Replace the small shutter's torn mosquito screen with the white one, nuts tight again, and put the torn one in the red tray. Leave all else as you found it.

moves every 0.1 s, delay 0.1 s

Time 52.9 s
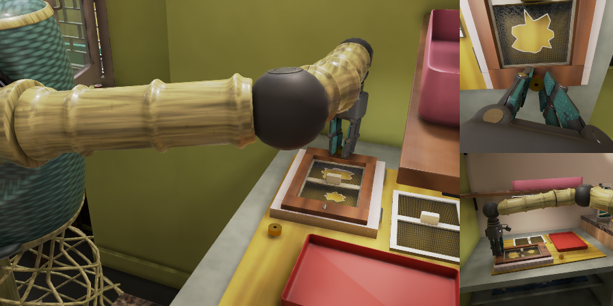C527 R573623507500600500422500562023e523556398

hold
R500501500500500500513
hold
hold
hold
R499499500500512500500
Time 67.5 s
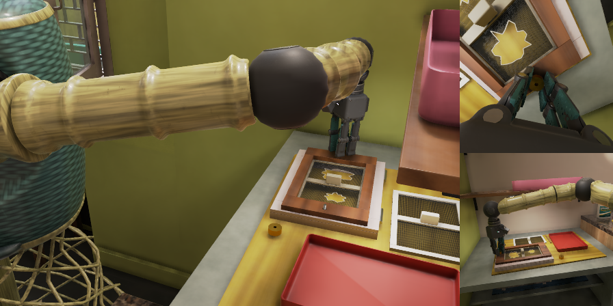C527 R573623507500600500461500592023e522549399

R500501499500463500500
R500501500500484500500
hold
hold
R500501499500500500513
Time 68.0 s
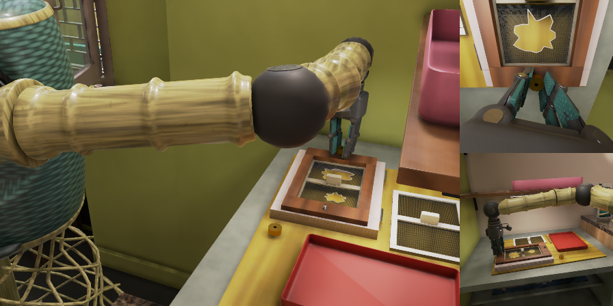C527 R573623507500600500420500560023e522555398

hold
R499500501
hold
R500499501500507500500e501503502
R500500500500526500500
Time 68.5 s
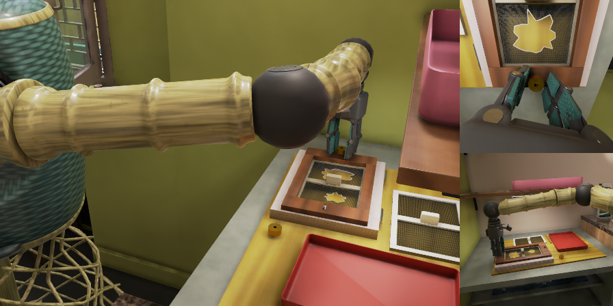C527 R573623507500600500420500559036e522555397

R500500500500544500500e499489502
R500499501500551500500e496469505
R499499501500553500500
R500498499500553500500e497480504
R500500499500552500500
